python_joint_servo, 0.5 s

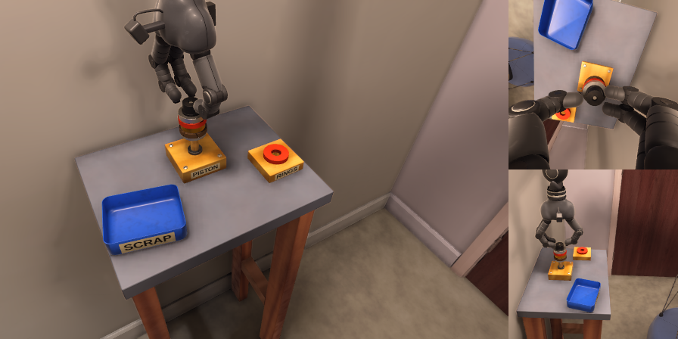R joints 117 15 -117 88 -72 27 167, 835 -18 136, -1 0 -100, 99 -11 -1, 31, tips 0 -28 159, 15 26 160, -15 26 160. Torso joints 598. Camera 428 280 476, 47 -54 -70, -72 -69 5
arm.servo_j([2.044, 0.267, -2.041, 1.530, -1.259, 0.470, 2.907])
arm.gripper.move(0.031)
arm.move_thumb(0.000, -0.028, 0.159)
arm.move_index(0.015, 0.026, 0.160)
arm.move_middle(-0.015, 0.026, 0.160)
torso.move(0.598)

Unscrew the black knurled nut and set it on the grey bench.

arm.servo_j([2.026, 0.269, -2.040, 1.534, -1.251, 0.452, 2.912])
arm.move_thumb(0.000, -0.027, 0.159)
